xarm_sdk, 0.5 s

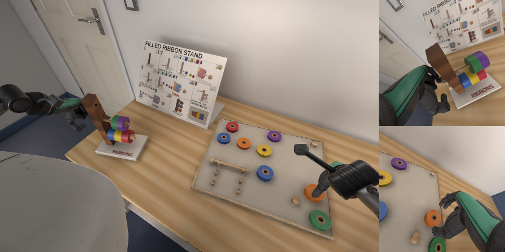R 489 -463 70, 0 0 -100, 77 -64 0, 57, tips 15 10 125, 24 83 125, 6 83 125, -10 40 66, -22 39 60. L 560 318 137, 0 -18 -98, -100 5 0, 19, tips 17 -23 106, 17 -70 108, 7 -44 74, -10 -40 66, -21 -39 59. Base. Camera 178 -152 601, 67 17 -72, 20 -98 -4
right.set_servo_cartesian([489.4, -462.9, 69.9, 180.0, -0.3, 50.0])
right.set_gripper_position(508)
right.move_thumb(14.9, 10.4, 124.5)
right.move_index(23.7, 82.6, 125.3)
right.move_middle(5.9, 82.9, 125.5)
right.move_ring(-10.1, 40.4, 66.0)
right.move_little(-21.6, 38.9, 59.8)
left.set_servo_cartesian([559.9, 318.1, 137.3, -179.8, -10.3, -92.7])
left.set_gripper_position(166)
left.move_thumb(17.0, -23.3, 106.4)
left.move_index(16.8, -70.4, 108.0)
left.move_middle(6.6, -43.6, 74.5)
left.move_ring(-9.9, -40.5, 66.1)
left.move_little(-21.1, -39.0, 59.5)
base.move(0.0, 0.0, 0.0)

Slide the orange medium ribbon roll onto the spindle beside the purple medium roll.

right.set_servo_cartesian([490.0, -462.5, 31.5, 180.0, -0.3, 49.5])
right.set_gripper_position(514)
right.move_thumb(15.0, 10.4, 124.5)
right.move_index(23.6, 83.0, 125.3)
right.move_middle(5.9, 83.0, 125.5)
right.move_ring(-10.1, 40.6, 66.2)
right.move_little(-21.0, 38.9, 59.0)
left.set_servo_cartesian([559.9, 318.0, 137.2, -179.8, -10.3, -92.8])
left.set_gripper_position(164)
left.move_thumb(17.1, -22.6, 106.1)
left.move_index(16.9, -70.4, 108.1)
left.move_middle(6.6, -43.6, 74.2)
left.move_ring(-10.0, -40.7, 65.6)
left.move_little(-20.8, -38.9, 59.5)
